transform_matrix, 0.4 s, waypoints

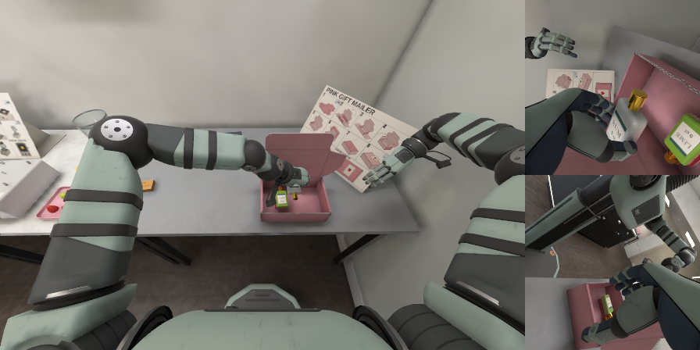R 465 -371 995, 2 31 -95, -59 77 24, 69, tips 12 -1 105, 18 80 105, 3 80 105, -11 81 102. L 479 -111 953, 40 3 -91, -7 100 0, 41, tips 13 -12 105, 18 -65 105, 3 -66 105, -10 -63 102. Base. Head 0 52. Camera 131 -3 1452, 61 0 -79, 0 -100 0
right matrix: -0.810 -0.586 0.021 0.465 -0.551 0.773 0.314 -0.371 -0.200 0.243 -0.949 0.995; gripper: 0.069; thumb: 0.012 -0.001 0.105; index: 0.018 0.080 0.105; middle: 0.003 0.080 0.105; ring: -0.011 0.081 0.102
left matrix: -0.912 -0.067 0.404 0.479 -0.061 0.998 0.027 -0.111 -0.405 0.000 -0.914 0.953; gripper: 0.041; thumb: 0.013 -0.012 0.105; index: 0.018 -0.065 0.105; middle: 0.003 -0.066 0.105; ring: -0.010 -0.063 0.102
base: 0.000 0.000 0.000
head: 0.000 0.908

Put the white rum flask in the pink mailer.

right matrix: -0.815 -0.580 0.020 0.465 -0.546 0.778 0.312 -0.370 -0.196 0.244 -0.950 0.995; gripper: 0.070; index: 0.018 0.080 0.106; middle: 0.004 0.081 0.105; ring: -0.011 0.080 0.102
left matrix: -0.915 0.003 0.404 0.485 0.003 1.000 0.000 -0.165 -0.404 0.001 -0.915 0.941; gripper: 0.025; thumb: 0.013 -0.032 0.101; index: 0.018 -0.054 0.103; middle: 0.004 -0.059 0.104; ring: -0.011 -0.062 0.102
base: 0.000 -0.001 0.000
head: 0.011 0.906
